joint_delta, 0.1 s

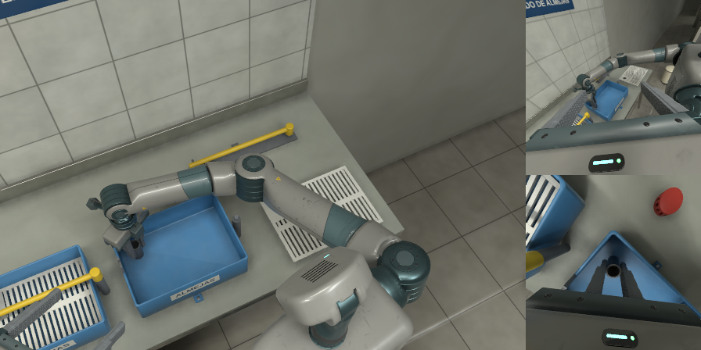R joints 81 -8 -83 66 -101 94 50, 614 171 55, 0 0 -100, 41 -91 0, 30. L joints 25 80 44 123 -39 86 -1, 318 347 508, 40 -80 -44, -89 -46 4, 128. Torso joints 694. Base. Camera -115 301 1454, 43 -34 -84, -59 -81 2

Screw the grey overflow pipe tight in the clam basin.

R481499527505466517883495 L500497501503498501501500 T502 B500500500
